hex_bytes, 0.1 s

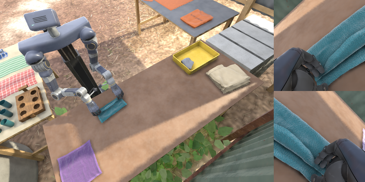R -449 1134 528, 0 100 1, 64 1 -77, 22, tips 14 28 124, 21 65 125, 4 65 125, -13 66 122, -28 68 110. L -284 1134 668, -1 100 1, -61 -2 79, 22, tips 15 -29 124, 21 -65 125, 4 -65 125, -13 -66 122, -28 -68 109. Base. Camera 1959, -8 84 54, 100 9 0

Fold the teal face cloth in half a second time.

7FE7CA80080B8037FFC1F80080080080080080080080080080080E8008008008007FC8377F97DF7FA800C1D7FE8128008017EC8008008008008007F3800800800800800800800
